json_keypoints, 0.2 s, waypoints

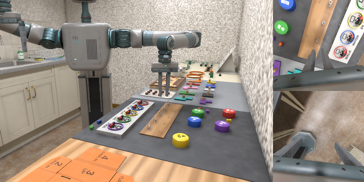R 441 -278 316, 0 0 -100, 0 -100 0, 128. L 402 463 83, 1 0 -100, 8 -100 0, 23. Base. Camera 1416 322 387, -96 0 -27, 0 100 0
{"right": {"points": [440.8, -278.6, 436.1, 440.6, -204.4, 316.2, 440.6, -352.4, 316.0]}, "left": {"points": [400.6, 462.7, 203.1, 403.3, 441.1, 83.1, 400.0, 484.0, 83.0]}, "base": [0.0, 0.0, 0.000]}

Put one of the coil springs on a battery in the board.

{"right": {"points": [441.1, -279.4, 435.6, 441.0, -205.2, 315.7, 440.9, -353.2, 315.6]}, "left": {"points": [368.4, 493.6, 183.6, 371.1, 473.1, 63.4, 365.7, 515.8, 63.7]}, "base": [-0.1, 0.1, 0.000]}
